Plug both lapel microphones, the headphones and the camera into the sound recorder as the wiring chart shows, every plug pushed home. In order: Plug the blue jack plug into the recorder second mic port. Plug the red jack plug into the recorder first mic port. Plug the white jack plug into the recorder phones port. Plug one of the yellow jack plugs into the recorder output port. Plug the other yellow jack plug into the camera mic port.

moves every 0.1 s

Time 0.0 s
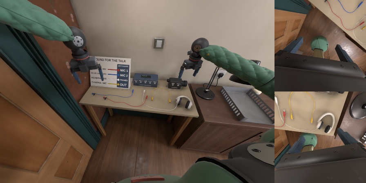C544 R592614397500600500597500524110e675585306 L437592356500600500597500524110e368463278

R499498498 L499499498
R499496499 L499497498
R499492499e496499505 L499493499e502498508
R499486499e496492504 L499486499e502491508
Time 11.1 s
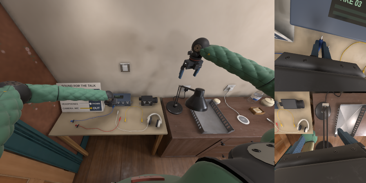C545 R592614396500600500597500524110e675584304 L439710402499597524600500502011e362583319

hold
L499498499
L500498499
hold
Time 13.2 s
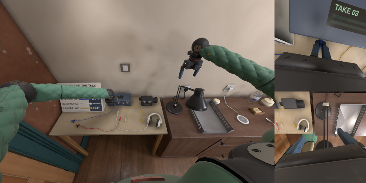C544 R592614397500600500597500524110e675584306 L440711408500598521600500502011e365584323

hold
hold
hold
L499497508500500500500
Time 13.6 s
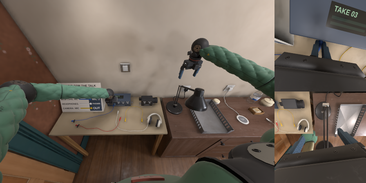C544 R592615397500600500597500524110e675584306 L439711408499598521600500502011e366584323

L499497508498500499500
L499497508499500499500
L499497507
L499497507
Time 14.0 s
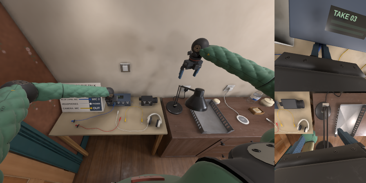C544 R592615397500600500597500524110e675584305 L439711409500598517600500502011e367584323

L499497508
L499497511
L499497513
L499497512
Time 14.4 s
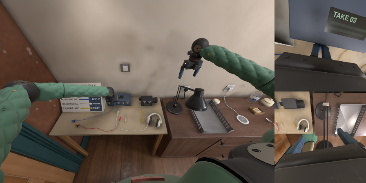C544 R592614397500600500597500524110e675584306 L439711410500599516600500502011e368585325

hold
hold
L499498509
L499498508504500500514
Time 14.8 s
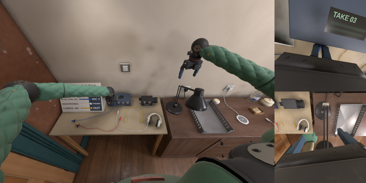C544 R592615398500600500597500524110e675585306 L439711410500599516600500502011e368585325

L499498507
hold
hold
L496496507
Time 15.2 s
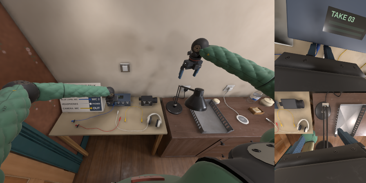C544 R592615397500600500597500524110e675585306 L440711410500599516600500502025e367585324

L496489505e502496502
L497482501e498490501
L504478488505502500500e494488499
L513482473505505500500e492489497
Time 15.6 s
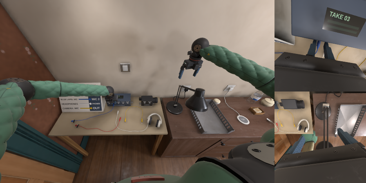C545 R592615396500600499597500524110e676584304 L441705406501598519600499500025e366581321

L521495459504507500500e495497497
L523507456504508501500e500509498
L524512456504508501500e503514499
L523513458503508500500e503514499
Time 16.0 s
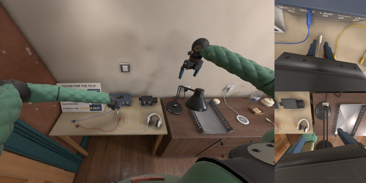C544 R592615397500600500597500524110e676584305 L451708389502597524599501489025e362581321

L521512463502507499500e504513500
L518509468502506499500e504512500
L514506474502505500500
L509504481501504500500
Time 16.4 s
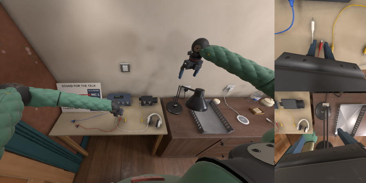C545 R592615397500600500597500524110e675584304 L458712377505596527598501481025e362585319

L504502489
hold
hold
hold
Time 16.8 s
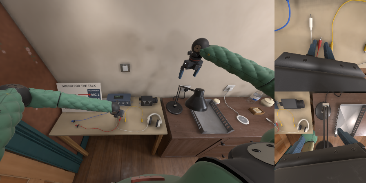C544 R592615397500600500597500524110e675584305 L459713376505596526598500479025e362586319

L500498499
hold
hold
L499498498
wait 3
L499504495499499500500
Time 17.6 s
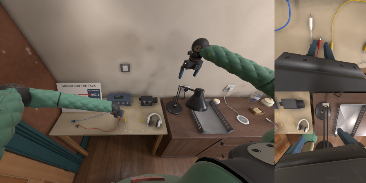C544 R592615397500600500597500524110e675584305 L459713376505596526598500479025e362586319

L499510491497498500500
L499517492
L500519496499499500500e511514504
L500518497500499500500e511513504
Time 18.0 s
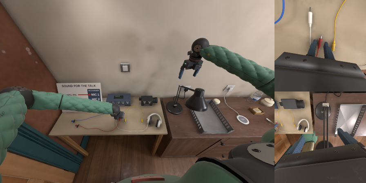C544 R592614397500600500597500524110e675584305 L459719373505597523598500481025e363590319

L499512499e510510504
L499506499
hold
hold
L499499499500500500475
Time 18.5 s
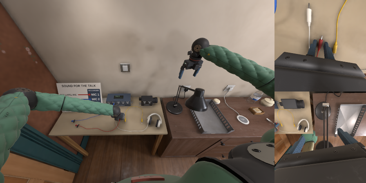C544 R592614397500600500597500524110e675584305 L459723373504597524598500482025e364592319

hold
hold
hold
hold
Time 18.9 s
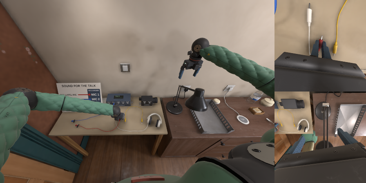C544 R592614397500600500597500524110e675584305 L459723373504597524598500482011e365592319

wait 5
L499499498
hold
hold
L499499499
hold
L499498499
L499490499
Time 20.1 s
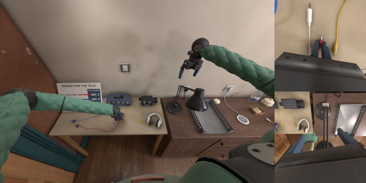C544 R592614397500600500597500524110e675584305 L459723373504597524598500482011e364592319

L498481500
L491470505500499501500
L483465512500497502500e494477502
L472471520500495502500e493476501
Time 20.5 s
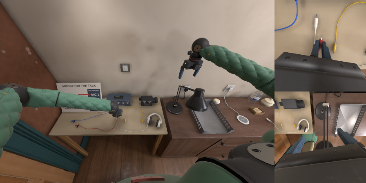C544 R592614397500600500597500524110e675584305 L454710377502597524599502485011e361585318

L464482526501493503500e495484500
L459488529501492504500e497489500
L459489530500492504500e499491501
L460489530500493504500e500494501
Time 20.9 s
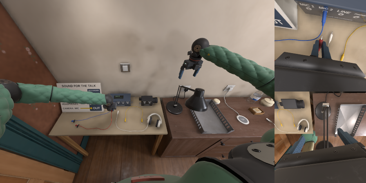C545 R592615397500600500597500524110e676584305 L438706390495597524600507496011e357578317

L462492529501493504500e502497502
L472503524501495503500e509506506
L483514520500497502500e514512509
L492515516
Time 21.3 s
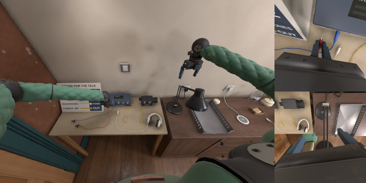C544 R592614397500600500597500524110e676583305 L428709400489597523599510502011e358578318

L497510513
L499503507
L500500501
hold
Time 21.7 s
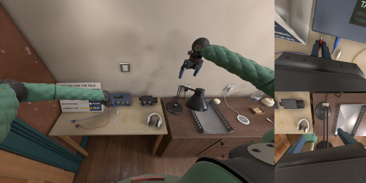C545 R592614396500600500597500524110e676584304 L427710402489597523599511502011e360580318

hold
L499498501
L500498503
L500498504
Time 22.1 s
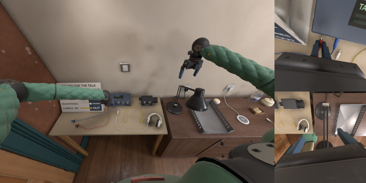C545 R592614397500600500597500524110e676584304 L427710404489597523599510502011e361580319

L500499504
L500499506
L499498508
L499498509
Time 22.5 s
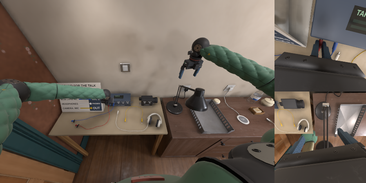C544 R592614397500600500597500524110e676584305 L427710406489597523599510502011e362581320

L499498509
L499498508502500500500
hold
hold
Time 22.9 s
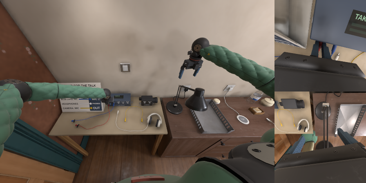C544 R592614397500600500597500524110e675584305 L427710408489597523599510502011e363581321

hold
L499498501
L499498499501500500514
L499498498
Le506503503
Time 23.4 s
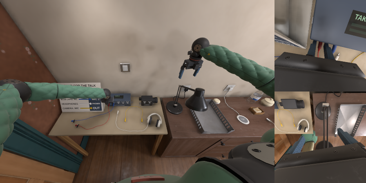C545 R592614397500600500597500524110e676584304 L427710408489597523599510502025e362581320

hold
L500497498
L500491496
L502483494
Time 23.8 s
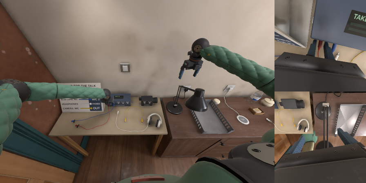C545 R592615396500600500597500524110e676584304 L427709407489597524599510502025e362581320

L513481487501501498500e500492502
L526486480500502496500e503497503
L535494475500503495500e506504504
L539503474500503495500e510512505
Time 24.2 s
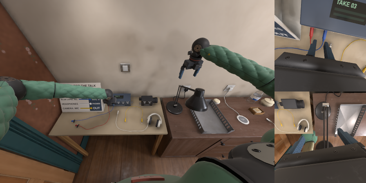C545 R592614396500600500597500524110e676584304 L439704399495597524600505499025e361577320

L536512477500502495500e513517506
L530516482500502496500
L518515488500501497500
L510512492
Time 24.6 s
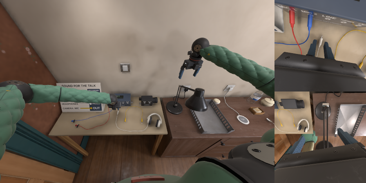C545 R592614397500600500597500524110e675584304 L450711393501597524600500497025e363583321

L503506496
R499498498
L499499498
hold
